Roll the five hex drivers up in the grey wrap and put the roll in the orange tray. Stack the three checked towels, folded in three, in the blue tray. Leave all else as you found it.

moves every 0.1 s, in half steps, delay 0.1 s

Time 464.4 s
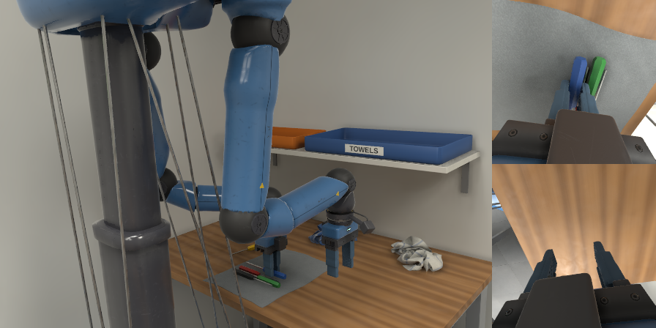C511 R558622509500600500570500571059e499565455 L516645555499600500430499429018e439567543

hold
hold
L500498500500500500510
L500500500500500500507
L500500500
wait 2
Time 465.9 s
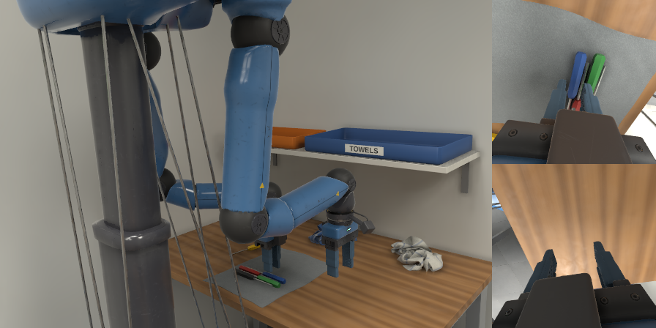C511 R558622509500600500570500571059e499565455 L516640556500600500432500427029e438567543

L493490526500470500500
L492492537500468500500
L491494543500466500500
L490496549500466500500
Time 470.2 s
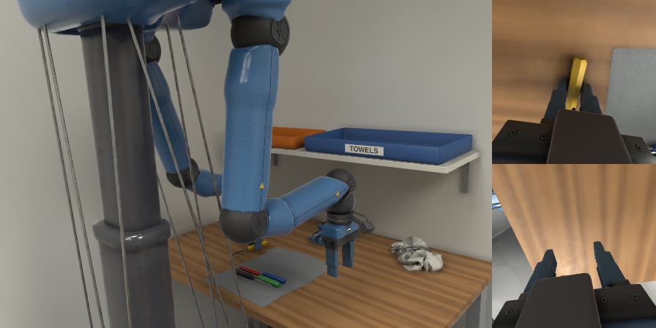C511 R558622509500600500570500571059e499565455 L504649617500600500559500419018e453563562

hold
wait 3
L500484498
L499470494
L498466490500504500500
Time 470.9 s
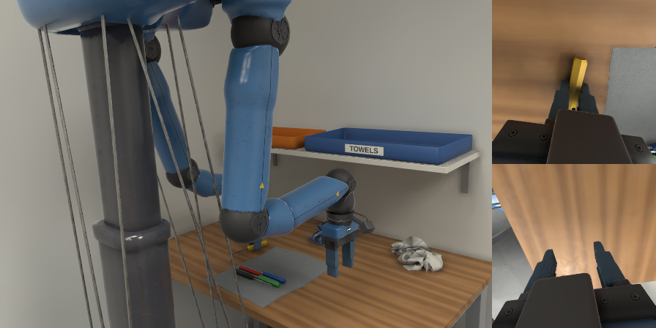C511 R558622509500600500570500571059e499565455 L504648617500600500559500419018e452563562

L499466488500508500500
L502472483500518500500
L504482479500528500500
L505486474500532500500
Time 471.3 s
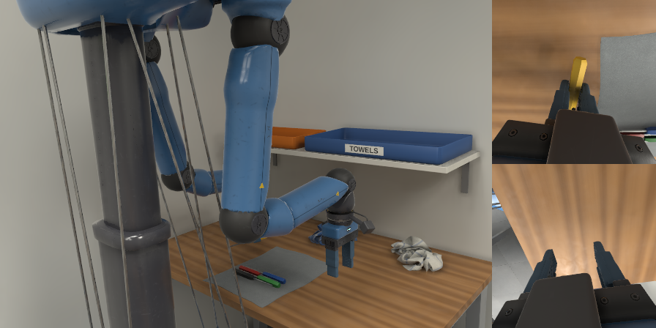C511 R558622509500600500570500571059e499565455 L504640614500600500552500415018e450564558

L505486468500532500500
L504486464500530500500
L506488462500530500500
L507490457500532500500
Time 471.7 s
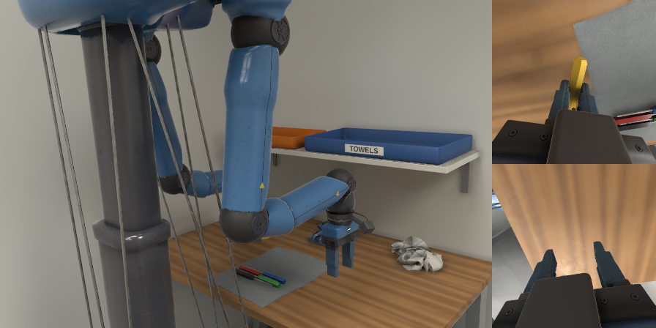C511 R558622509500600500570500571059e499565455 L505637607500600500530500405018e447565554

L509492455498532500500
L508494453498532500500
L508494453500532500500
L508494451500530500500
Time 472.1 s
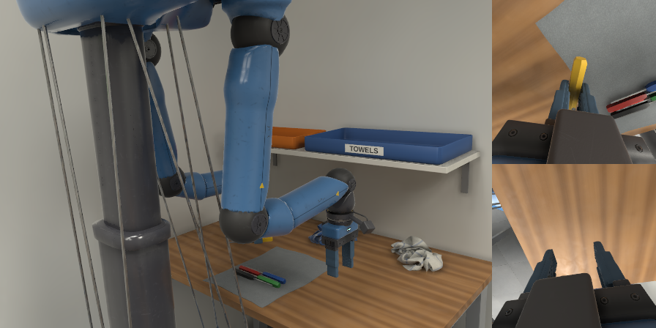C511 R558622509500600500570500571059e499565455 L507636598500600500506500400018e444566549

L510496451500530500500
L510498451500532500500
L510498451500532500500
L508502443498530500500
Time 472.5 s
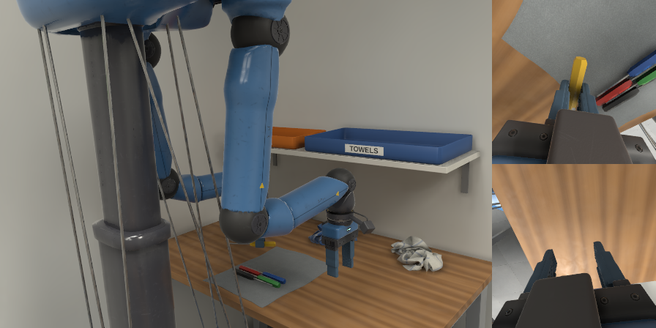C511 R558622509500600500570500571059e499565455 L508635587500600501482500402018e440567546

L509502437498530498500
L512504432500532498500
L511506430500532500500
L512506432500532500500
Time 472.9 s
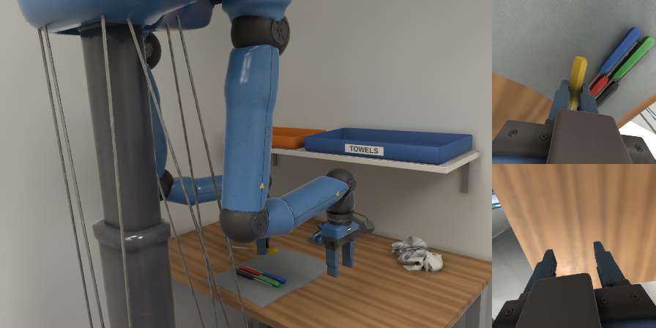C511 R558622509500600500570500571059e499565455 L510635573500600500459500409018e437567543

L511506436498530500500
L506508445498530500500
L505510458500530500500
L504512471500522500500
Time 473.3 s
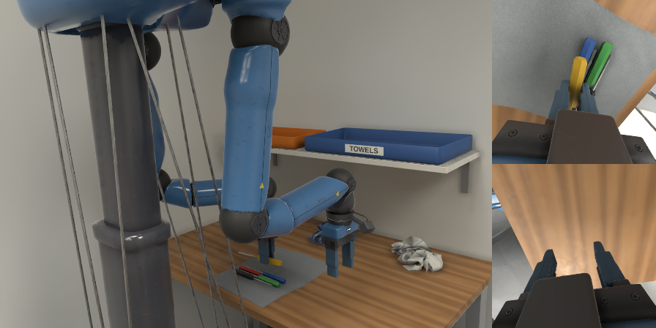C511 R558622509500600500570500571059e499565455 L512637559499600500438500422018e435567542

L504514481498510500500
L503520487
L502524491
L501522494500500498500
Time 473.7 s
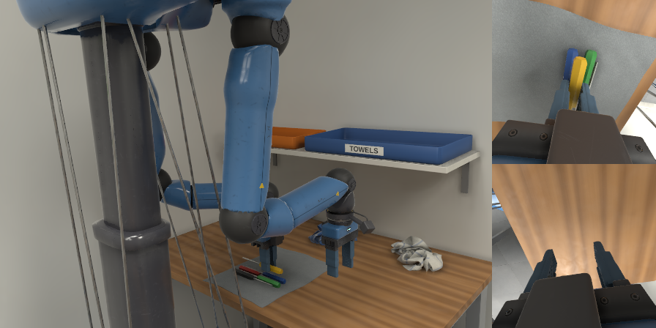C511 R558622509500600500570500571059e499565455 L513641554499600500430499429018e436567542

L499516496
L500508500
hold
hold
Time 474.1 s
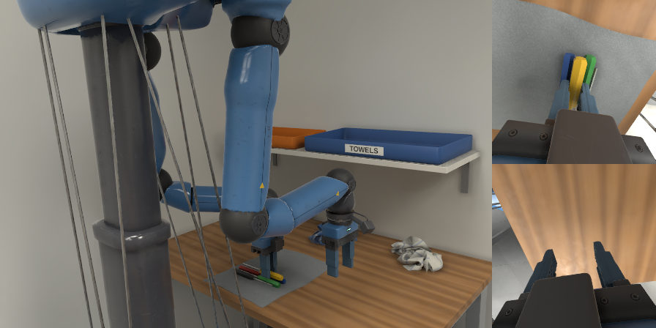C511 R558622509500600500570500571059e499565455 L513644553500600500430500429018e436567542

hold
L500500500500500500510
L500500498500500500507
hold
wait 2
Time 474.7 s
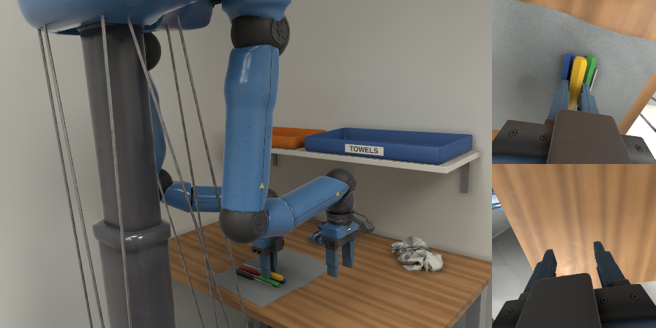C511 R558622509500600500570500571059e499565455 L513644553500600500430500429025e436567542

hold
hold
hold
hold
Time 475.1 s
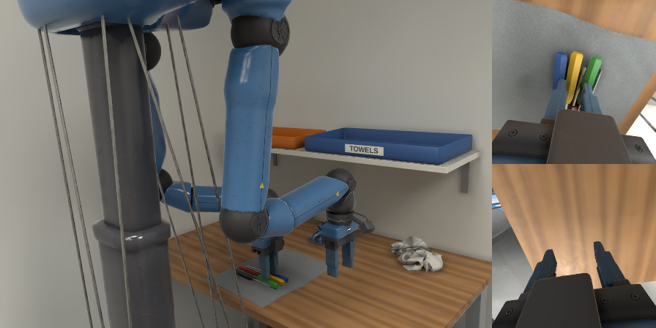C511 R558622509500600500570500571059e499565455 L513644553500600500430500429025e436567542

hold
hold
R492500502 L498486502
R482500504500500500495 L498474502500500500504
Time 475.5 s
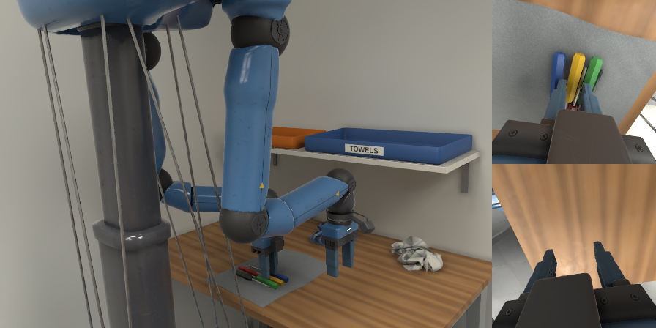C511 R558622509500600500570500571059e499565455 L513644553500600500430500429025e436567542

R467498509 L495466503
R454498516500500500491 L489462505500500500506
R442500525 L477462505
R432502533500500500494 L464466506
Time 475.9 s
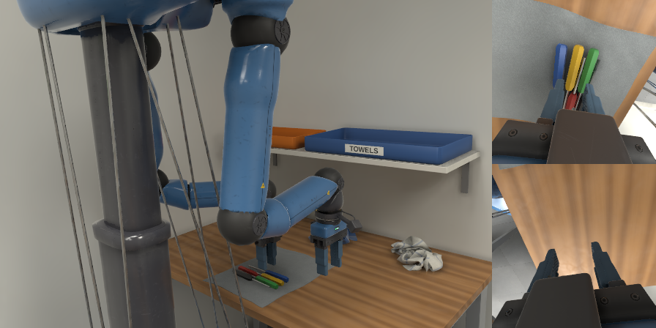C511 R549622512500600500570500571050e498564451 L511636554500600500430500429031e434567542

R420502538 L451470509
R413502542500500502496 L441472509500500502503
R412502540 L436476506
R414504537 L435480504
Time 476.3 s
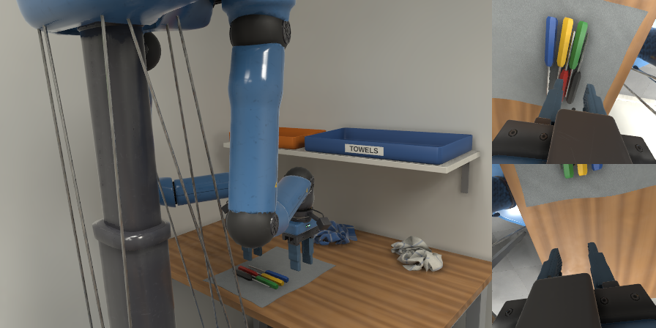C511 R529623522500600500570500571042e505564446 L498629556500600500430500429034e420566539

R417504531 L441484501
R422504525500500502495 L444486498
R425504521 L445488494
R427506514 L449490493500500500503
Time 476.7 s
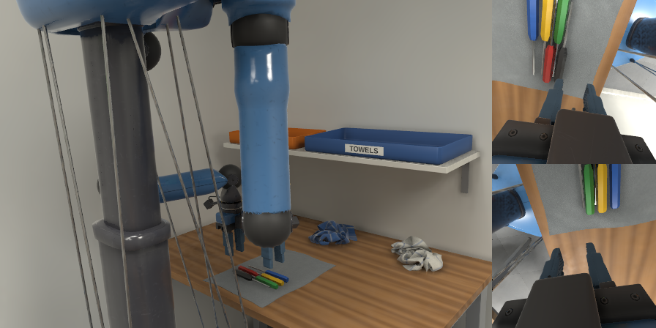C511 R514624527500600500570500571037e510565447 L487626556500600500430500429034e411564536

R441506509 L457494493
R459502507 L470498494
R478500503 L485498497
L496500499
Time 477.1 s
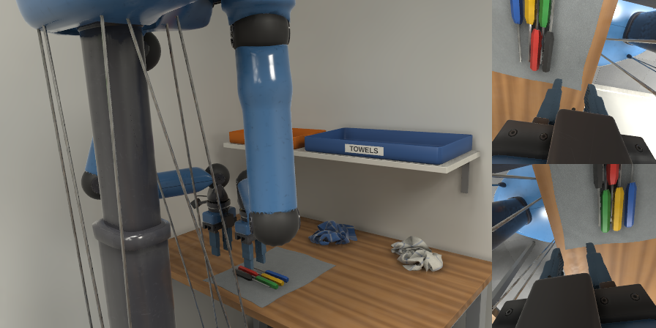C511 R502625529500600500570500571037e514565450 L478625554500600500430500429037e401560533

hold
hold
R500500500
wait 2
R500504500 L500504500
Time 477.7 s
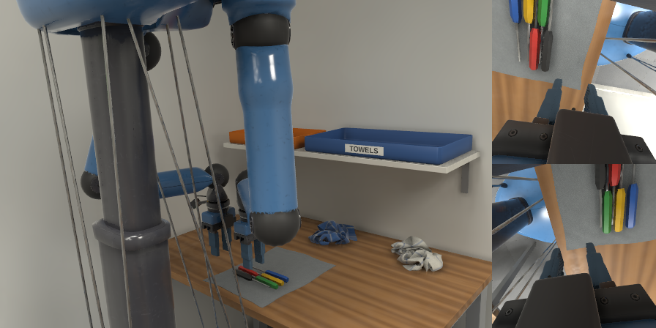C511 R502625529500600500570500571037e514565450 L478625554500600500430500429037e401560533

R500516500e500516500 L500516500e500516500
R500532500e500534500 L500530500e498534500
R500544500e500542500 L500544500e500542500
R500550502e500540500 L500552500e500540502
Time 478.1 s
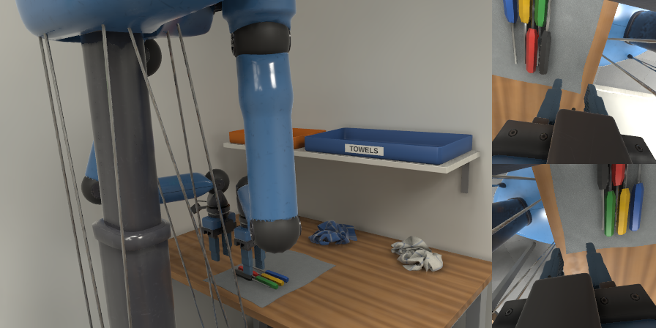C511 R502630529500600500570500571037e514569450 L478630554500600500430500429037e401564533

R500544500e500540500 L500544500e500540500
R500538500e500540498 L502538500e500540500
R500538500e500540498 L500536500e500540500
R500536500e500540498 L500536500e498540500
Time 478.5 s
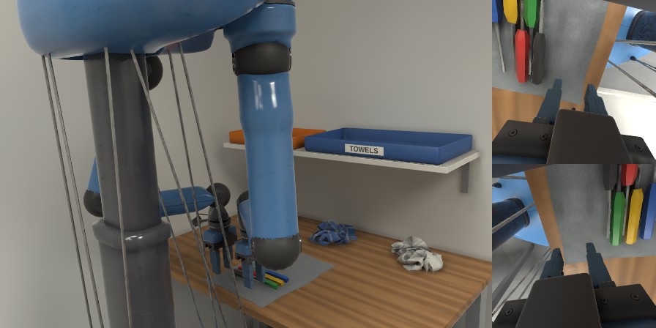C511 R502640529500600500570500571037e514578450 L478640554500600500430500429037e402573533

R500526500e500540498 L500526500e498540500
L500510500
hold
hold
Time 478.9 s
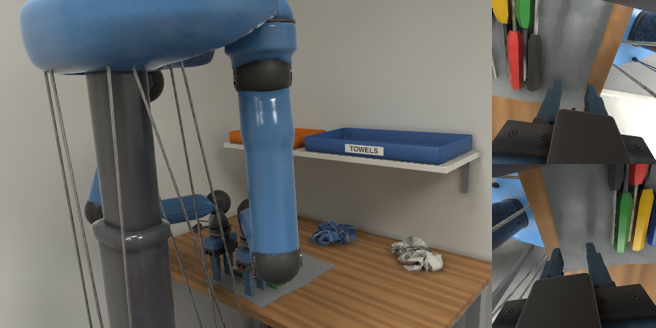C511 R502644529500600500570500571037e514586450 L478644554500600500430500429037e401580533

hold
hold
R500510500 L500510500
R500518500 L502518502
R500520500 L502520502
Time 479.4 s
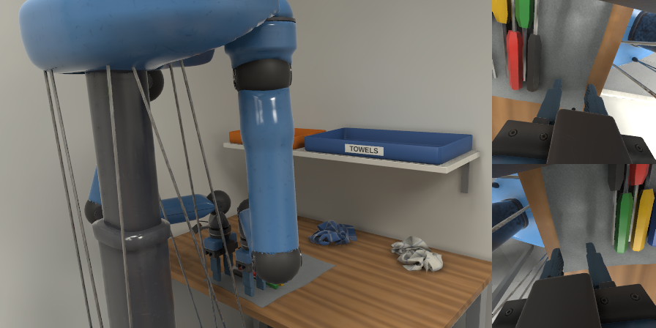C511 R502645529500600500570500571037e514585450 L478645554500600500430500429037e402580533

R500518500 L502518502
R500510500
L500502500
hold
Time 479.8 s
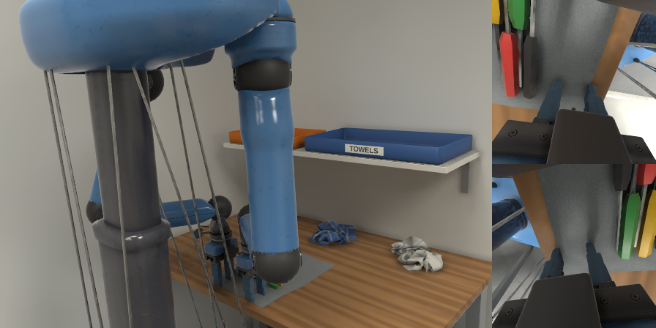C511 R502649529500600500570500571037e514585451 L479649555500600500430500429037e402580533

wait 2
R500502500 L500502500
L500504500
R500502500 L500506500
R500502500500500500497 L500506500500500500497
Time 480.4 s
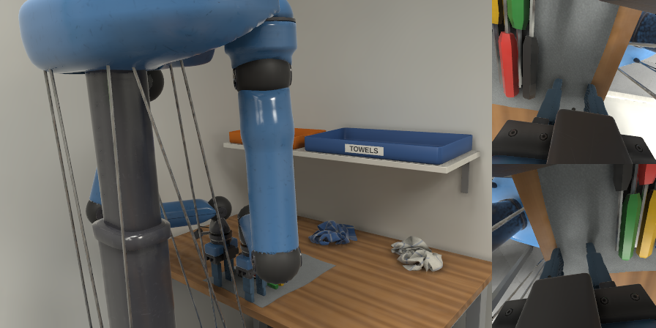C511 R502649529500600500570500571037e514585451 L478649555500600500430500429037e402580533

R500502500500500500496 L500504500500500500496
R502504500500500500509 L500504500500500500509
hold
hold
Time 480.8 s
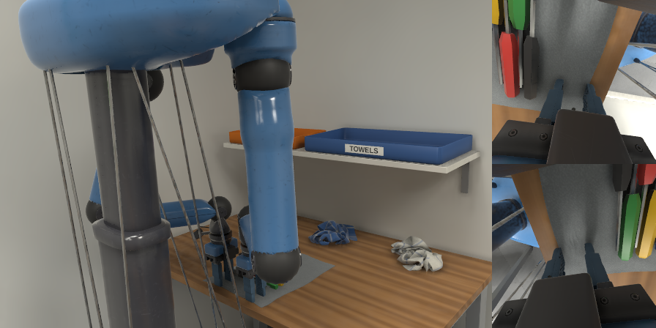C511 R502649529500600500570500571033e514585451 L478649555500600500430500429033e402580533

hold
hold
R500502500
hold
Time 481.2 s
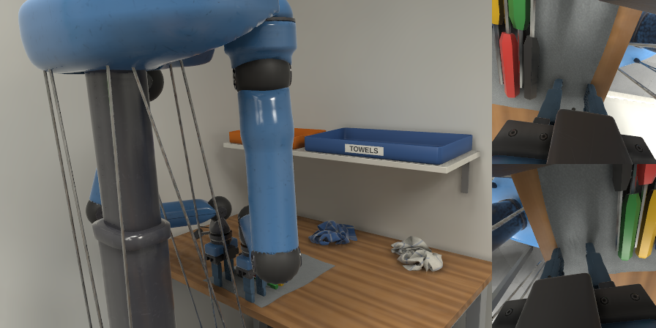C511 R502649529499600500570500571036e514585451 L479649555500600500430500429036e402580533

hold
R500504500
hold
L500506500
hold
R502504500500500500494 L500506502500500500495
R502504502 L501504504
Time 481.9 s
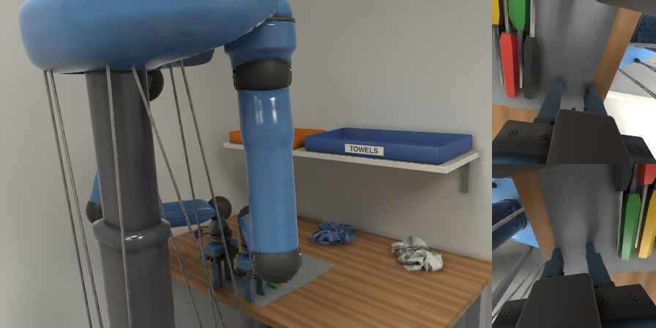C511 R502649529500600500570500571036e514585451 L479649555500600500430500429036e402580533

R505504503500500500490 L503504503500500500490
R505504505 L505506505
R505504505500500500494 L505506505500500500490
R505504505 L503504505500500500494
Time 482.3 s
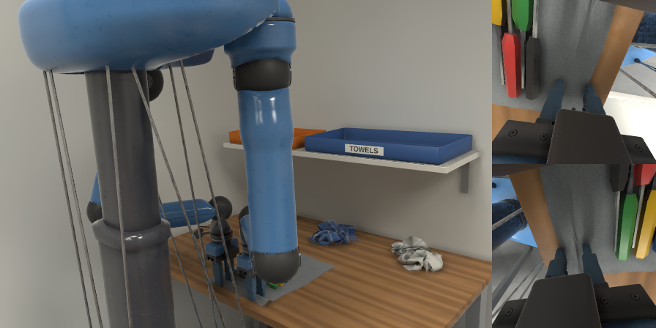C511 R503649530499600500570500571026e514585451 L479649555500600500430500429026e403581533

R505504505500500500495 L503506505500500500490
R505504505 L503506505
R505504505500500498495 L503506505500500500495
R505504505 L506506507
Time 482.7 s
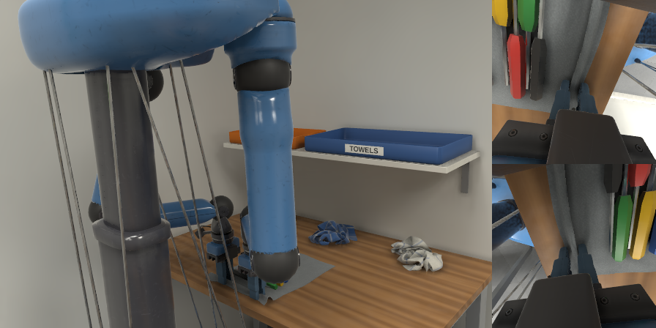C511 R504649531499600500570501571016e513585452 L480649556500600500430500429016e404581533

R506504507500500500495 L506506507502500500494
R508504508500500500495 L506506507502500500494
R508504507 L506506507
hold
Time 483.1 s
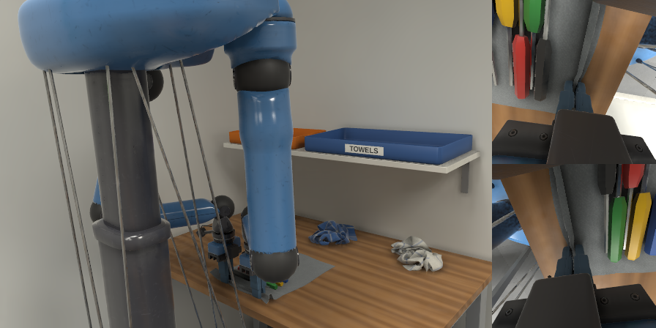C511 R505649532500600500570500571007e513586453 L481649557500600500430500429006e405581533

hold
hold
hold
hold
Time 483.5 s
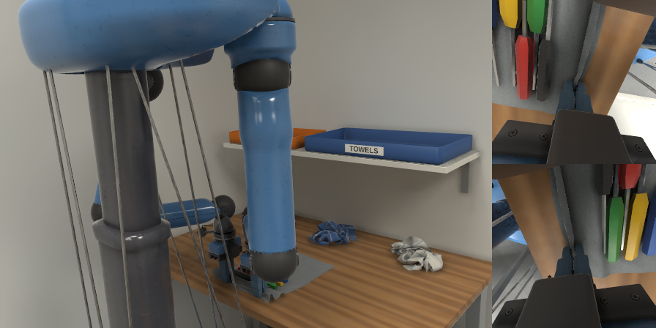C511 R505649532500600500570500571007e513586453 L481649557500600500430500429006e406582533

R502500502 L500500502498500502500
R502496502498500502500 L501494504
R505488503497500505500 L503488503497500503490
R505482505497500503500 L503486503495500503500
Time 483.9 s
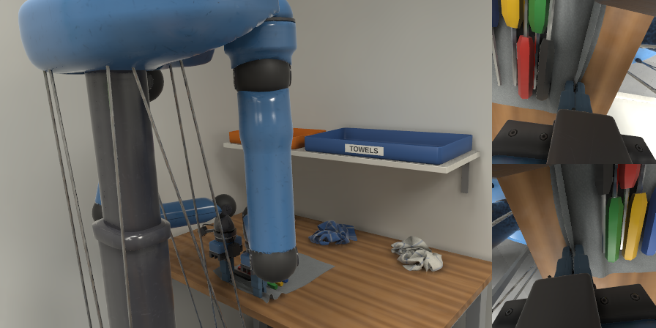C511 R505649532499600499570501571007e513586453 L481649558499600499430499429004e407582533

R505480505495500503500 L503484505495500505500
R505482505493500508500 L506482507493500508500
R508484507492500508500 L508484508493500508500
R510486508491500506500 L508486508493500508500
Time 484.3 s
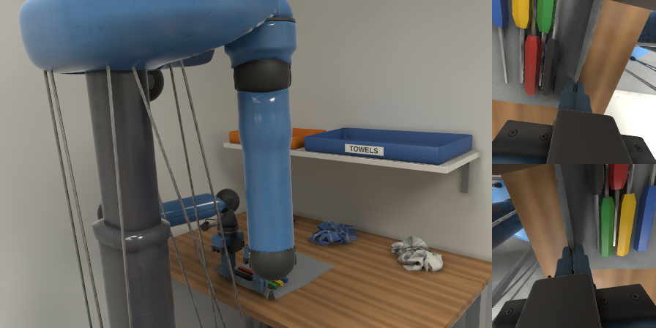C511 R506645534495600496570507571007e512586456 L482645559495600495430493429004e411583533

R508488508493500506500 L506488509493500508500
R505492505495500503500 L506492507495500505500
L503496503
R502500500500500500500
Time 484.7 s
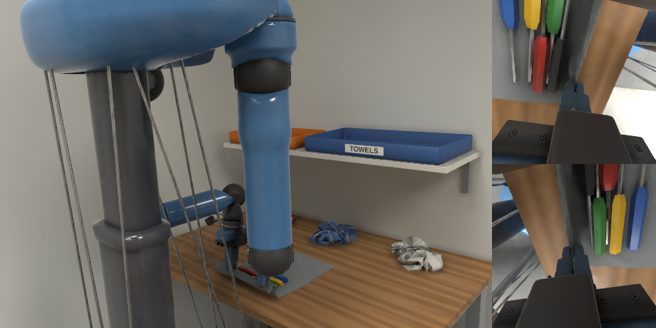C511 R508642535490599490569514571007e511587461 L484643560490599490431486429002e416585534

hold
hold
hold
hold
hold
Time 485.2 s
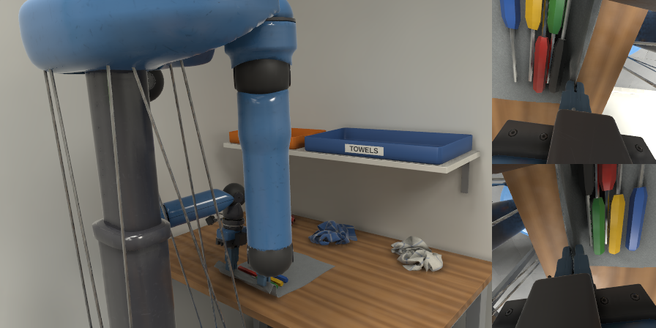C511 R508643535490599491569514571007e511587461 L484642561490599490431486429002e417585534

L498502500
R500502500e500488500 Le500488500
Re500476500 Le500476500
Re500468500 L500502500e502468502
Re500466500 Le502466502
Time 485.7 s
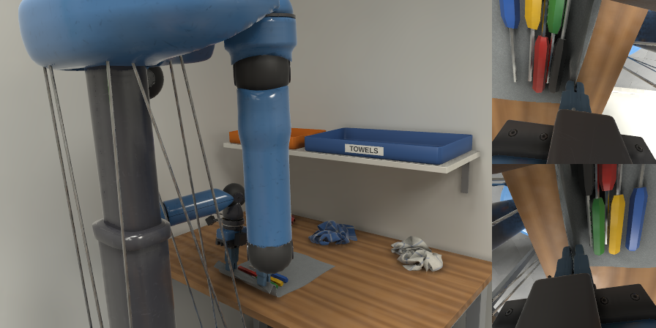C511 R508643535490599490569514571007e511584461 L484642560490599490431486429002e417582534

Re500464502 L500500500e502464502
Re500466502 Le502466502
R500500498e500470502 Le502470502
R500498498e500474502 Le502476502
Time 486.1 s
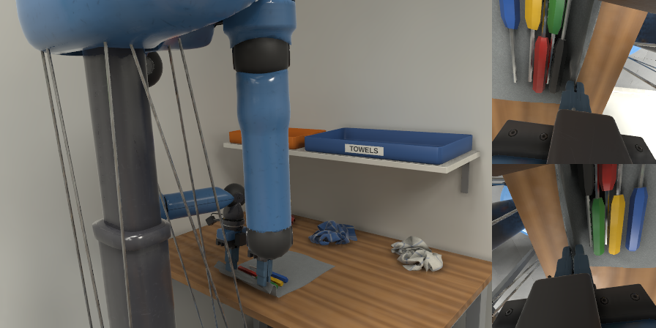C511 R508643536490599490569514571007e511576462 L484643560490599490431486429002e417574535

Re500482502 L498498500
hold
hold
hold
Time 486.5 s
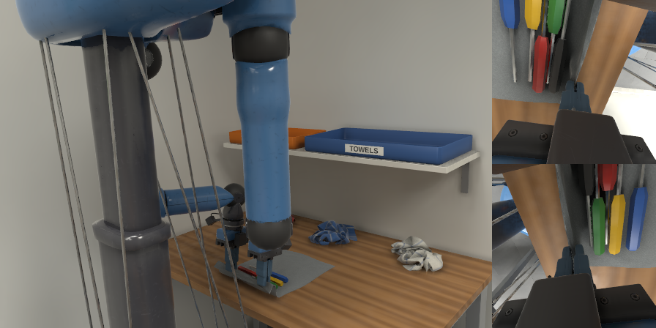C511 R508643535490599490569514571007e511572462 L484643560490599490431486429002e418571535

R502494502497500503500 L503494503497500503500
R507490505493500506500 L506490507493500506500
R510488510490500508500 L510488510492500510500
R513488513488500511500 L513488512488500513500
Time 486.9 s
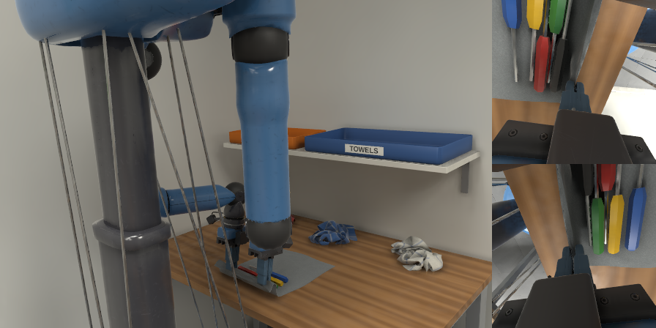C511 R509641536487598487569518570007e512573466 L485641561488598487431482430002e422571536

R513492513488500511500 L513492513488500513500
R513496513488500511500 L513496513488500513500
R513496513488500513500 L513496513488500511500
R516498515488500511500 L514496515488500511500
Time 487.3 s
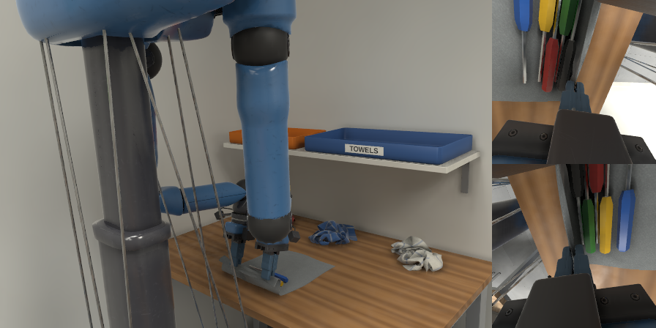C511 R512640539479596479567529568007e512572473 L488640564479596479433471432002e430572540

R516498515486500511500 L514498515487502513500
R516498515486500511500 L514500515487500513500
R516498515488500511500 L514498515488500513500
R513500513488500511500 L514498515488500513500
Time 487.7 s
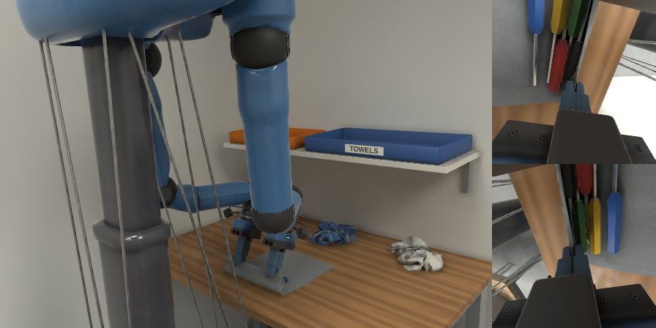C511 R515640542470591470564542565006e515571483 L491640567471591470437458435002e440572545

R513502513487500513500 L514500515487500513500
R513502513487500513500 L513502513487500513500
R515504513487500513500 L513506513487500513500
R513506513487500513500 L511506514487500513500
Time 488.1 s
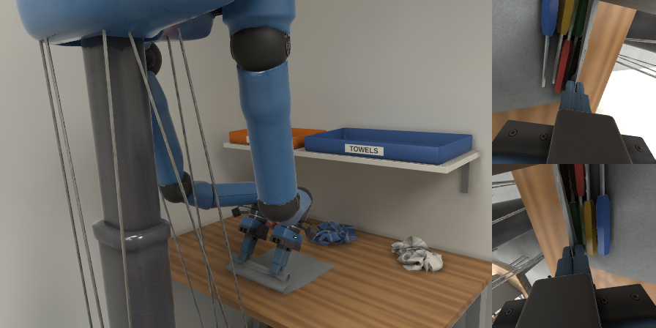C511 R518640545462584462559554560006e519568494 L494640570462584461441445440002e451571552

R511506512488500509500 L511504512490500510500
R508504507493500506490 L508504508493500506500
R503500503497500503500
hold
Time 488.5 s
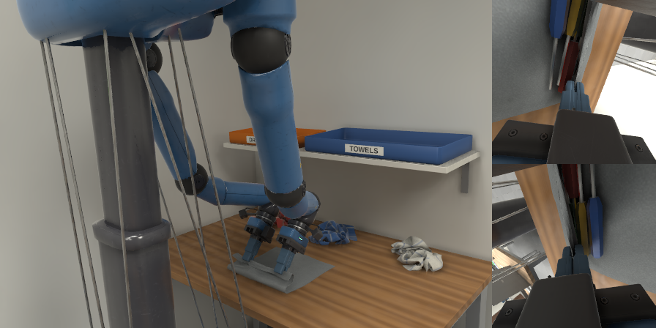C511 R521641548455577455554564555006e524563505 L496641573455577454446436445002e460567559

hold
hold
hold
hold
